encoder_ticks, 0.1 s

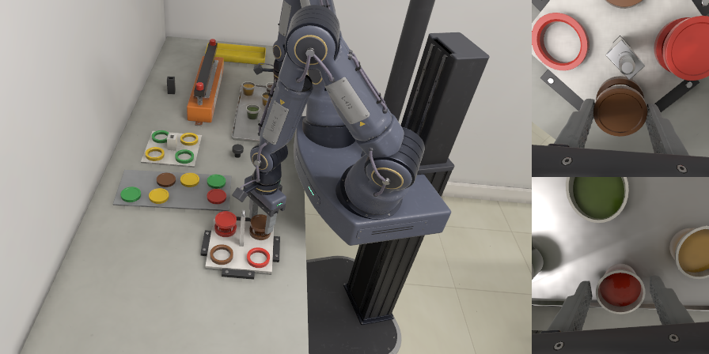R joints 73 23 -7 131 -10 6 -59, 116 -461 37, 1 0 -100, -17 -98 0, 62. L joints -35 49 -18 129 -26 12 74, 315 88 55, 1 0 -100, 43 -90 1, 54. Torso joints 572. Base. Camera 587 934 962, -23 -73 -65, -97 24 8
2875,2313,1973,3540,1936,2115,1379,62,1645,2603,1848,3518,1749,2184,2891,54,572,0,0,2048

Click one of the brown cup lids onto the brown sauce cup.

2875,2311,1972,3540,1936,2117,1379,45,1655,2609,1854,3511,1749,2190,2887,66,572,0,0,2048
